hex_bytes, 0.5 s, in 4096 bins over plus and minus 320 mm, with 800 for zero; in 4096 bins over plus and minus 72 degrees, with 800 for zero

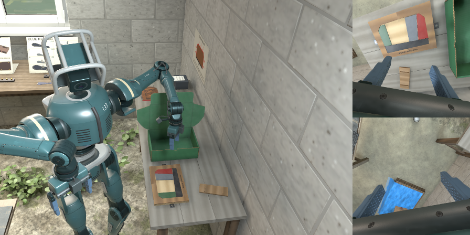R -288 816 632, 0 100 0, 66 0 76, 110. L 52 1048 1200, 2 99 -11, 32 10 94, 75. Base. Camera 2064, 3 59 81, 100 -6 0

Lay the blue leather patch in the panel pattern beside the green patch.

8008008008008008000006D68805977FB7403D0738800800800
